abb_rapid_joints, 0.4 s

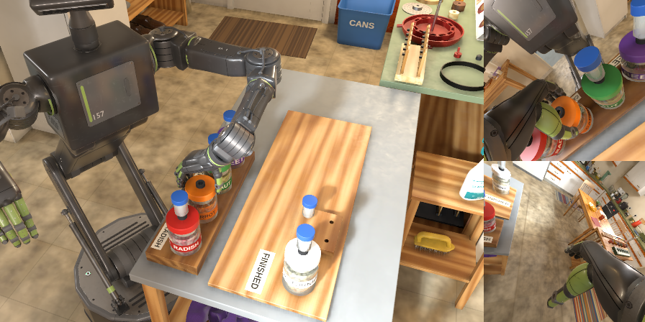R joints 51 82 -10 128 87 -98 39, 360 -352 280, 0 0 -100, 100 0 0, 96, tips 15 -12 123, 21 106 124, 4 106 125, -13 107 122, -28 104 102. L joints 95 24 -95 83 131 -94 -100, 404 63 134, 0 -1 -100, 94 35 0, 71, tips 15 -4 125, 20 -88 125, 4 -92 125, -13 -90 121, -28 -87 109. Torso joints 377. Base. Camera 1112 -414 991, -56 48 -68, 65 76 0
T_ROB_R: MoveAbsJ [51.3,82.4,-9.9,127.7,86.9,-98.1,39.1], vmax, fine, tool0;
T_ROB_R: g_MoveTo 96.0;
T_ROB_R: Set_thumb [14.9,-12.0,123.1];
T_ROB_R: Set_index [21.1,105.6,124.2];
T_ROB_R: Set_middle [3.9,106.3,125.3];
T_ROB_R: Set_ring [-12.5,106.7,121.6];
T_ROB_R: Set_little [-28.1,104.4,102.2];
T_ROB_L: MoveAbsJ [94.8,23.9,-94.5,83.1,131.3,-94.2,-99.8], vmax, fine, tool0;
T_ROB_L: g_MoveTo 70.9;
T_ROB_L: Set_thumb [15.5,-3.9,124.5];
T_ROB_L: Set_index [20.4,-88.0,125.5];
T_ROB_L: Set_middle [4.2,-91.6,125.1];
T_ROB_L: Set_ring [-12.7,-89.5,121.3];
T_ROB_L: Set_little [-27.8,-87.4,109.3];
Set_torso [376.8];
Set_base [0.0,0.0,0.0];

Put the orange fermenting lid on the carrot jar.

T_ROB_R: MoveAbsJ [51.8,82.1,-10.0,127.7,86.9,-98.6,39.2], vmax, fine, tool0;
T_ROB_L: MoveAbsJ [95.6,20.1,-95.8,79.9,130.4,-100.0,-109.0], vmax, fine, tool0;
T_ROB_L: g_MoveTo 55.4;
T_ROB_L: Set_thumb [13.9,-16.9,124.6];
T_ROB_L: Set_index [20.2,-83.4,125.5];
T_ROB_L: Set_middle [5.2,-84.8,124.9];
T_ROB_L: Set_ring [-12.3,-86.8,121.4];
T_ROB_L: Set_little [-27.0,-87.9,109.3];
Set_torso [376.0];
Set_base [0.0,-0.2,0.0];
